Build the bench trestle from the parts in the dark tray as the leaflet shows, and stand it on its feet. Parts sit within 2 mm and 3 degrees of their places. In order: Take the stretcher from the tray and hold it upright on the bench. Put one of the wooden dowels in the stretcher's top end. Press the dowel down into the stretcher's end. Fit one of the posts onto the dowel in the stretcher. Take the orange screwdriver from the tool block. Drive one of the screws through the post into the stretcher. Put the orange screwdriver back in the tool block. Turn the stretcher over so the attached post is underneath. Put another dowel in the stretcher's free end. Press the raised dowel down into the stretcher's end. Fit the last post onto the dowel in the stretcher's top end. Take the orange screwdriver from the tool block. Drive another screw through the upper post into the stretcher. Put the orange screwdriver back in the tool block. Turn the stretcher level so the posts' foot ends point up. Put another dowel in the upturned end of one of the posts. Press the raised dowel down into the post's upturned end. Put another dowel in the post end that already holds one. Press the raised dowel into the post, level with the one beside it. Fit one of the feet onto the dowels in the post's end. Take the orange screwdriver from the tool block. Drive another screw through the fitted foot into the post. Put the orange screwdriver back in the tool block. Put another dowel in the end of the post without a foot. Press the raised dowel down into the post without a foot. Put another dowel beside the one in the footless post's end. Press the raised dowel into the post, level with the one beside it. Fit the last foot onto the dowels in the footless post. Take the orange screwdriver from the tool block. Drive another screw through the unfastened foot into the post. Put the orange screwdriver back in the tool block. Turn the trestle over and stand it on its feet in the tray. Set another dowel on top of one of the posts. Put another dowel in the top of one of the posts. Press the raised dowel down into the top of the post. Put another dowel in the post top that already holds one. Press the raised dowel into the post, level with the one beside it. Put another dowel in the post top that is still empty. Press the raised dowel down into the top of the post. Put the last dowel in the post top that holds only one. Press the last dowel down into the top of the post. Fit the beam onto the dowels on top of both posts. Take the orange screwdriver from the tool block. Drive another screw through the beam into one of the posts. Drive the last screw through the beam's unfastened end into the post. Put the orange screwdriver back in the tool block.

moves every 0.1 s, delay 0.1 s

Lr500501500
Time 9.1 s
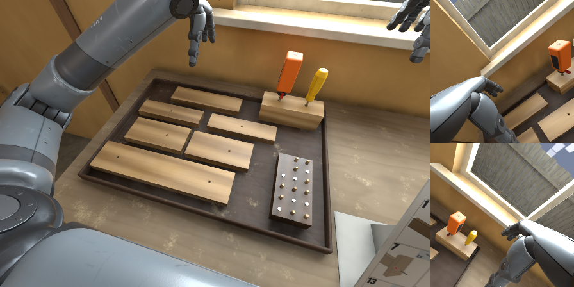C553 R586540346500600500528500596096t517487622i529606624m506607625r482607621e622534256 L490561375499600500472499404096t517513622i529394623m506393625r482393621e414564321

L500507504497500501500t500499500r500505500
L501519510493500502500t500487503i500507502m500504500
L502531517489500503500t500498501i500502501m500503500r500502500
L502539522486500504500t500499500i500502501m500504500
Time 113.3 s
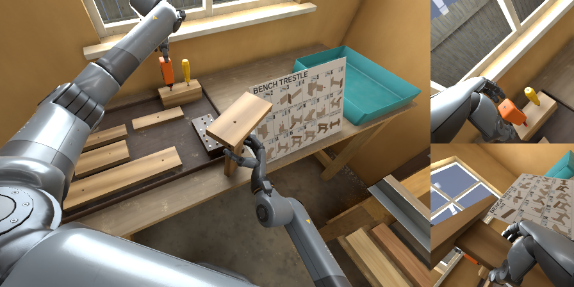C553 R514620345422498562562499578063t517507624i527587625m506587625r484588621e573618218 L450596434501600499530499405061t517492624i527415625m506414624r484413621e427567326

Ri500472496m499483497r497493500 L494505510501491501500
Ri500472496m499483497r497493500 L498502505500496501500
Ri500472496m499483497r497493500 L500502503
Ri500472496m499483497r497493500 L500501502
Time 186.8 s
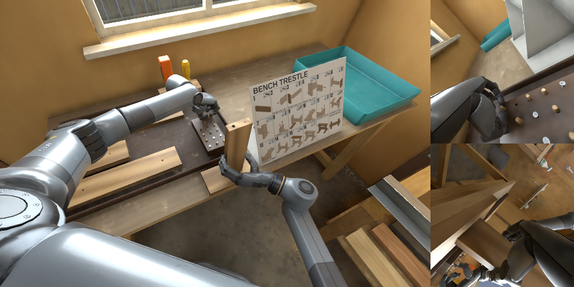C553 R515634340456499590410501456063t517508624i527587625m506588624r484588621e567619224 L490652405500600500424500436003t518468607i525440609m506456575r487460567e425583318

Ri501472497m498482497r495493500 Li500505500
Ri501472497m498482497r495493500 Lt500498500i500505500
Ri501472497m498482497r495493500 Lt500501500i500501500
Ri501472496m498482497r495493500 Lt500499499i500502498m500500499r500500499
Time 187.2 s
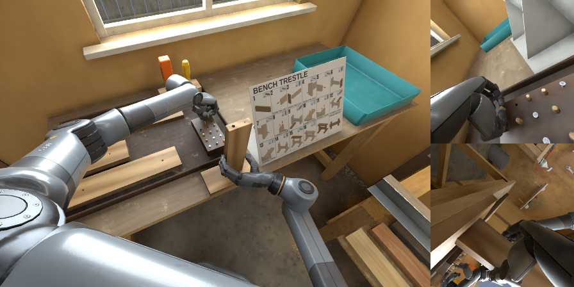C553 R514634340456499590410501456063t517508624i527588625m506588624r484588621e567619224 L490652405500600500424500436000t517465608i525445609m506456575r487460567e425583318

Ri501472496m498482497r495493500 Lt501496498i500504497m500500497r500500497
Ri501472497m498482497r495493500 Lt501495497
Ri501473497m498482497r495493500 Lt501494498i500506497m500500497r500500497
Ri501473497m498482497r495493500 Lm500500497r500500497
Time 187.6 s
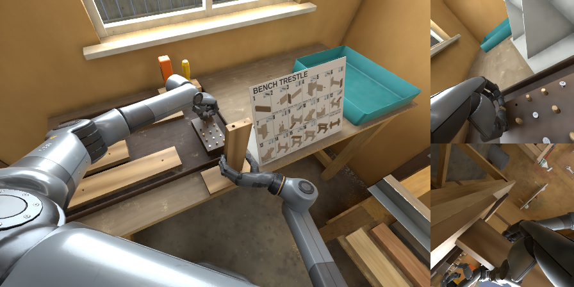C553 R514634340456499590410501456063t517508624i527587625m506588624r484588621e567619224 L490652405500600500424500435000t517465607i525445609m506456572r487460564e425583318

Ri501472497m498482497r495493500 Lm500500497r500500497
Ri501472497m498482497r495493500 Lt501497499i500505498m500500497r500500497
Ri501472497m498482497r495493500 Lt501499500i500503499m500500497r500500497
Ri501472496m498482497r495493500 Lm500500497r500499498
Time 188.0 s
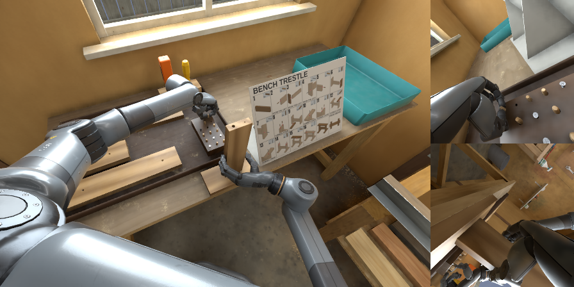C553 R514634340456499590410501456063t517508624i527588625m506588624r484588621e567619224 L490652405500600500424500435000t517464607i525446609m506456569r487460561e425583318

Ri501472496m498482497r495493500
Ri501472497m498482497r495493500 Lr500499500
Ri501473497m498482497r495493500 Lt500498499i500503498m500500501r500500501
Ri501473497m498482497r495493500 L500499501
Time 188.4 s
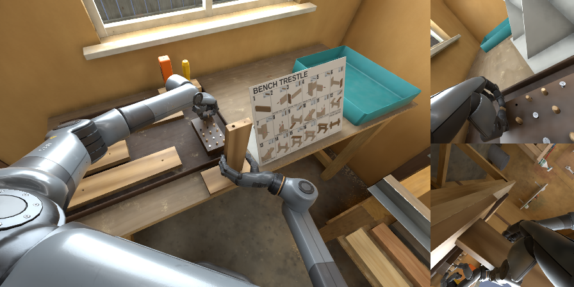C553 R514634340456499590410501456063t517508624i527587625m506588624r484588621e567619224 L490652405500600500424500435000t517465607i525446609m506456566r487459559e425583318

Ri501472497m498482497r495493500 L500496501
Ri501472497m498482497r495493500 L500492500
Ri501472497m498482497r495493500 L500489500
Ri501472496m498482497r495493500 L500486500m500500499
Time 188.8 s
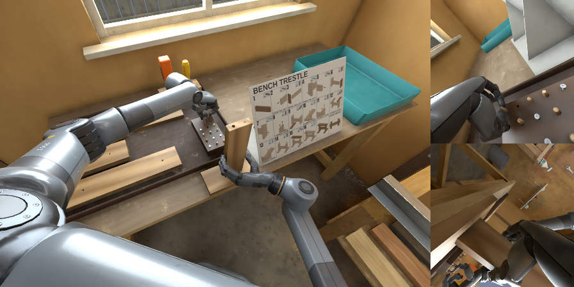C553 R514634340456499590410501456063t517508624i527588625m506588624r484588621e567619224 L490650405500600500424500435000t517465607i525446609m506456567r487459560e424582318

Ri501472496m498482497r495493500 L500483501
Ri501472497m498482497r495493500 L500481501
Ri501473497m498482497r495493500 L500479500e492490502
Ri501473497m498482497r495493500 L503476492500500499500e486490499
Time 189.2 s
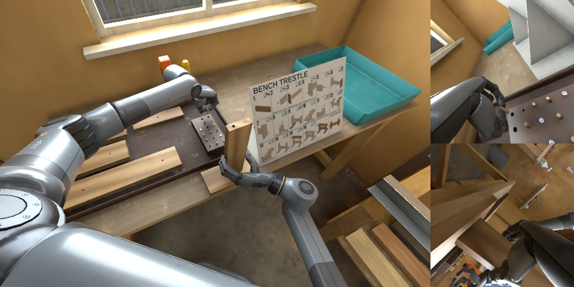C553 R515634340456499590410501456063t517508624i527587625m506588624r484588621e567619224 L490643405500600500424500435000t517465607i525446609m506456566r487459560e422580318

Ri501473497m498482497r495493500 L506472482
Ri501472497m498482497r494493500 L508464472
Ri501472497m498482497r494493500 L510456466500500499500t501497499i500503498
Ri501473497m498482497r495493500 L510453463500501499500t502496499i500504498r500499499
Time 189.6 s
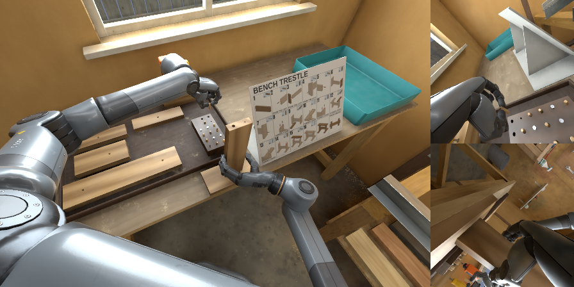C553 R515633340456499590410501456063t517508624i527588625m506588624r484588621e567619224 L493627396501600500424501435000t517465607i525446609m506456566r487459560e414576317

Ri501472496m498482497r494493500 L510451463500501499500t502495498m500499499r500499498
Ri501472496m498482497r494493500 L511451464500501499500i499505497m500499498
Ri501472497m498482497r494493500 L511450465500501499500t501495498i500506497r500499498
Ri501473497m498482497r495493500 L511450466m500500498
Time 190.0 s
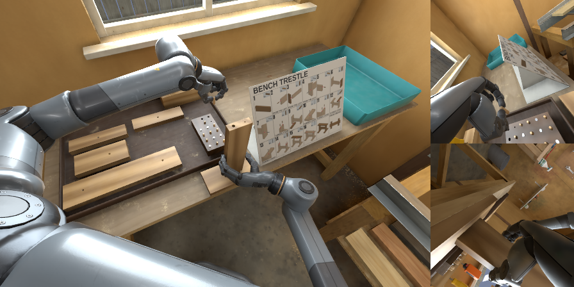C553 R515633340456499590410501456063t517508624i527587625m506588624r484588621e567619224 L498606380503600502423503436000t517464607i525446609m506455565r487458558e405570313

Ri501473497m498482497r495493500 L511450465500501499500t501494498
Ri501473497m498482497r494493500 L512456461e493482500
Ri501472497m498482497r494493500 L513462455500501499500
Ri501472497m498482497r494493500 L515480450
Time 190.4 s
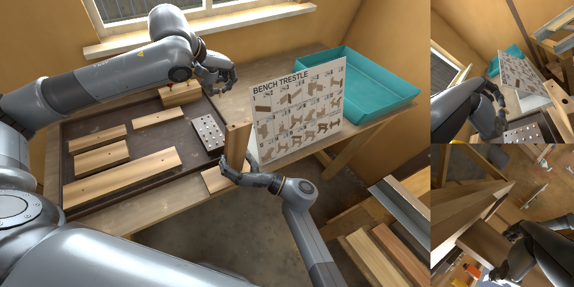C553 R515634340456499590410501456063t517508624i527588625m506588624r484588621e567619224 L503586364504600503423505437000t517464607i525446609m506455564r486457557e402562313

Ri501472497m498482497r495493500 L517498447499500499500
Ri501472496m498482497r495493500 L515507455499500498500
Ri501472496m498482497r495493500 L510509469500501499500e507527497
Ri501472496m498482497r495493500 L505507483e516540497
